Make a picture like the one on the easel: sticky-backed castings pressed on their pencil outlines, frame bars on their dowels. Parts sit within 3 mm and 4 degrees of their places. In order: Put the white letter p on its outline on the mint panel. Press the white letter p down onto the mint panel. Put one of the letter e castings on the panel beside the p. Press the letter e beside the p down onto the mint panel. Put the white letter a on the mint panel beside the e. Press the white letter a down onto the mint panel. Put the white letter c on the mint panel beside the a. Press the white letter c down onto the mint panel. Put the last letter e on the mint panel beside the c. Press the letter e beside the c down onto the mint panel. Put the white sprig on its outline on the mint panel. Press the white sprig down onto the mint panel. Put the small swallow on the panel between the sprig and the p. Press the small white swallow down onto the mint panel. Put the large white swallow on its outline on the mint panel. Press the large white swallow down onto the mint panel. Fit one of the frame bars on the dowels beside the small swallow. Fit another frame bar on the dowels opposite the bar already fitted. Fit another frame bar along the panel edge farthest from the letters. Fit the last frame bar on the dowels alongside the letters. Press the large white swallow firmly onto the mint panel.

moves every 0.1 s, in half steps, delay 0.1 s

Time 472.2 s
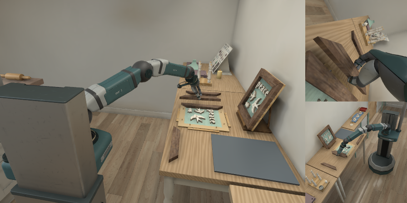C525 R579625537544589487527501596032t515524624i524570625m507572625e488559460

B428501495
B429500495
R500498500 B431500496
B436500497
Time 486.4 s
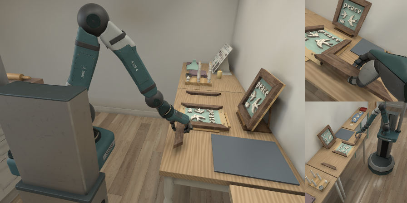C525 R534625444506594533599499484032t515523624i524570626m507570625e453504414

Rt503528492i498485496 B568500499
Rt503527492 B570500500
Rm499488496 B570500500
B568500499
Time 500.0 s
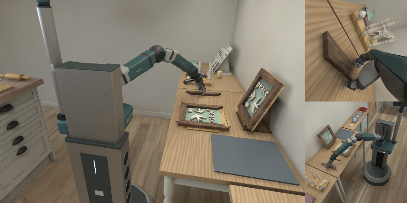C525 R599637589542589484537499593056t515512624i523582626m506583625e506551520

Rt500507500i500495500m500494500
R500504498t500513500i500489500m500488500
Rt500513500m500488500
Rt500507500i501488500m500489500
R500504498t500504499i501497499m500497499
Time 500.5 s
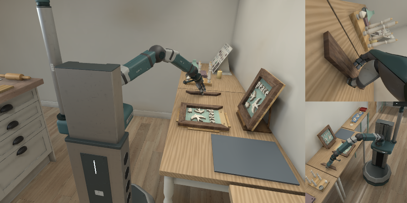C525 R599637589542589484537499593038t515521625i523575626m506574626e506551520

Rt502518495i500493498m500491496
Rt503532489i499489496m499485493
Rt503535487i498486496m499482492
Rt503534487i498484496m499479492
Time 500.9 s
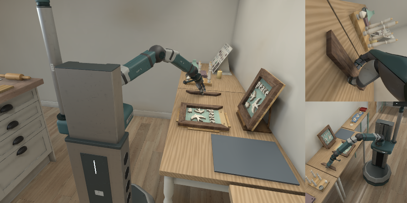C525 R599637589542589484537499593033t516524624i523572625m506573625e506551520

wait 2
Rt502533487
hold
R500498498
R500480498
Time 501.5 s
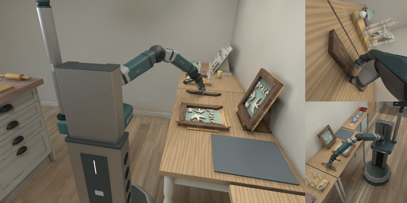C525 R599637589542589484537499593032t516525624i523572625m506573625e506551520

R500458496t501530489i499485496m500481493
R501440486500502500500t500523493i500489498m500484495
R498442470500504500500t500525492
R495462440500506500500t501528490i499487497m499482494
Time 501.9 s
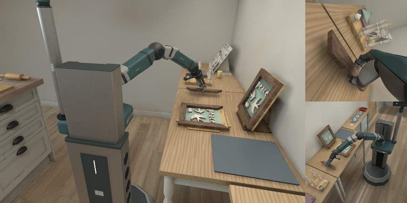C525 R599629587541589484538500593032t516525624i523571625m507573625e505547519

R492482413500510500500t501532488i498485496m499480493
R491496393500512500500t502533487i498484496m499479492
R492498385498514500500
R492500381498514500500
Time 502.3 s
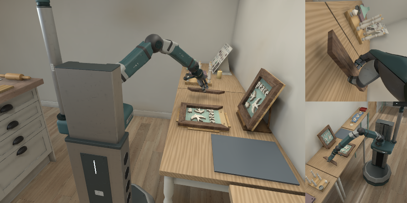C525 R597625569541589481544499590032t516525624i523571625m506573625e501536511

R492500379498516502500
R492500377500518502500
R492498377500518500500
R492498377498518500500
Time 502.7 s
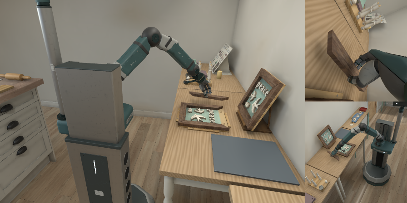C525 R594625542538589476555499583032t516525624i523571625m506573625e497525498

R492500377498518500500
R492500377498520502500
R492500377500520500500
R492500377500520500500
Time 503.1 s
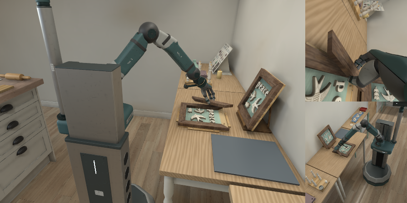C525 R592625518534589470566500575032t516525624i523571625m506573625e494519489

R492500377498522500500t501533487
R494498378498522502500
R492498377498522502500
R492500377498522500500
